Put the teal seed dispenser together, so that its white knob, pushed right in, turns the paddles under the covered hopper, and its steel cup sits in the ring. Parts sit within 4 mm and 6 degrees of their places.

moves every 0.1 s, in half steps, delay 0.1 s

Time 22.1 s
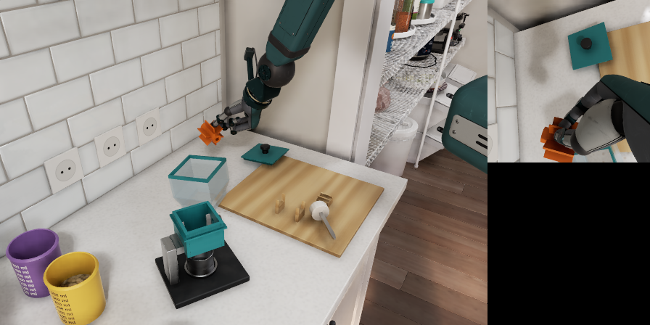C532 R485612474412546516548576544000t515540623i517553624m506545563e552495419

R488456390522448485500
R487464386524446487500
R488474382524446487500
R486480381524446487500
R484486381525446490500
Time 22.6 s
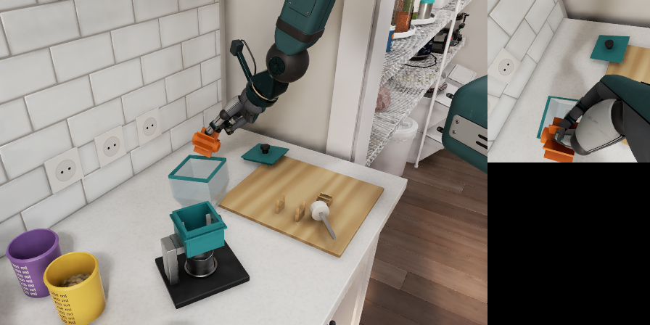C532 R484602443419557485526557578000t515540623i517553624m506545563e550478407

R484490379525444490500
R486496381525444490500
R485504383525446492500
R485510391524450494500
R488518406522456495500
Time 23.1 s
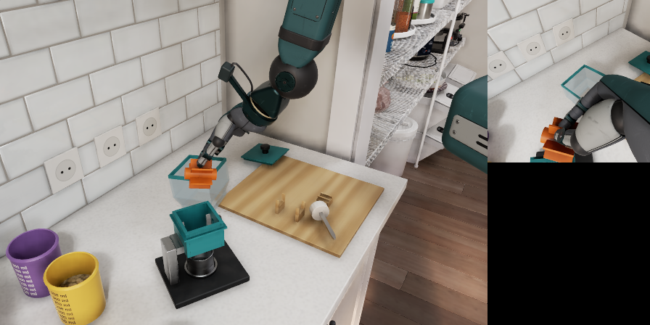C532 R481602412439570464485535592000t515540623i517553624m506545563e546473394

R492524432515466497500
R493526459511478498500
R496518481
hold
R501500496500498500500
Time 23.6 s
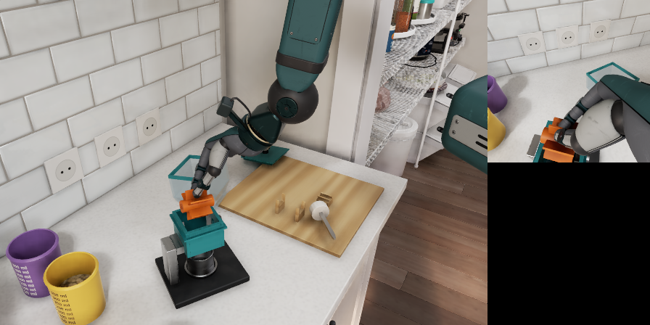C532 R480607399450576459466525590000t515540623i517553624m506545563e541477387

hold
hold
R496504499498502500500
R495510497496502499500
R497514497
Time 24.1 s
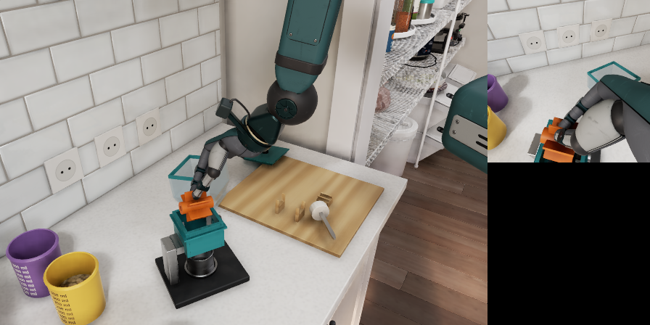C532 R480608399450576459466526590000t515540623i517553624m506545563e540477387

R500516498
R502514500
R502512500
R501506502
R503502503
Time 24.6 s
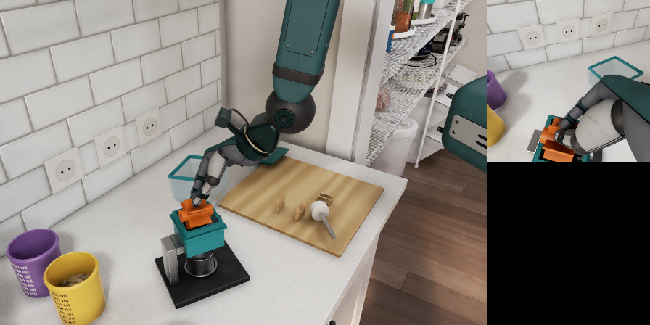C532 R480612398450576459466527590000t515540623i517553624m506545563e539480387

R505500503500500498500
R504500501
R500506500
R500512500
R500510500
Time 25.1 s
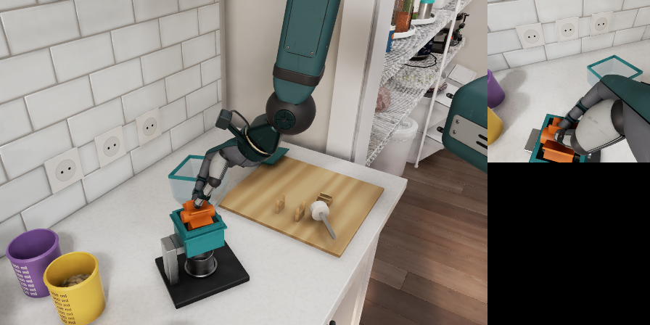C532 R480613399451577459466527590000t515540623i517553624m506545563e538481388

hold
Rt502507498i501494498
hold
R500500500t502506498i501495498
R498504500499500496500t502504499i501496499
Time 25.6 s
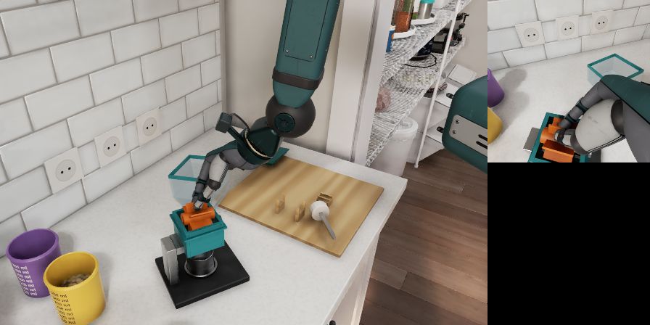C532 R480614399451577459466527590000t515540623i516554625m506545563e538482388

R498510501498498491500t501503499i500497499m500500501
R498512501498498491500t501502500m500500502
R498512501498500491500t501501500i500498499m500499503
R499514498498500493500m500499503
R501514494i500499500m500499503
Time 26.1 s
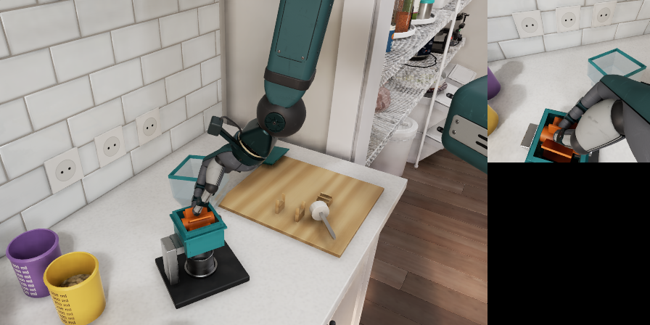C532 R479617399456579457467531589000t516539624i516554625m507544565e537483388

R505514495
R503512497m500500502
hold
R502502499m500500502
hold
